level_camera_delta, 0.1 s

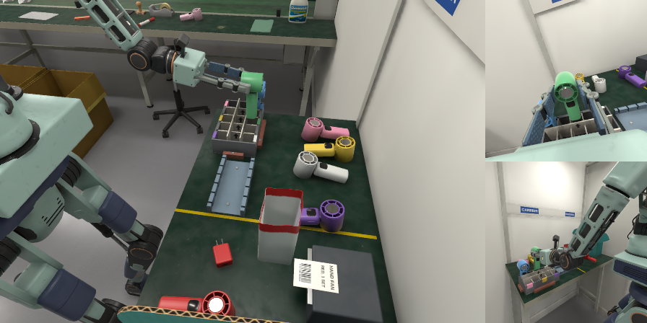R 0 379 689, 97 20 -17, -17 0 -99, 50. Base. Camera 1362, -1 71 71, 100 1 0

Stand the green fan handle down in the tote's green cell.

R501512500499501499491 B500500500
